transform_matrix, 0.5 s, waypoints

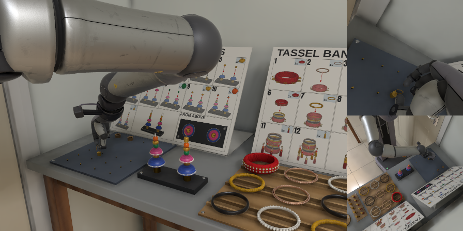R 487 55 827, -9 6 -99, 60 80 -1, 10, tips 14 24 90, 15 56 92, 5 37 62, -8 34 56. Base. Camera -114 -461 1143, 86 42 -29, 43 -90 -3
matrix: -0.792 0.604 -0.090 0.487 0.602 0.797 0.056 0.055 0.106 -0.010 -0.994 0.827; gripper: 0.010; thumb: 0.014 0.024 0.090; index: 0.015 0.056 0.092; middle: 0.005 0.037 0.062; ring: -0.008 0.034 0.056
base: 0.000 0.000 0.000

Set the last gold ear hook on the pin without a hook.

matrix: -0.792 0.604 -0.091 0.486 0.602 0.797 0.056 0.055 0.106 -0.011 -0.994 0.804; index: 0.015 0.055 0.092; middle: 0.005 0.037 0.063
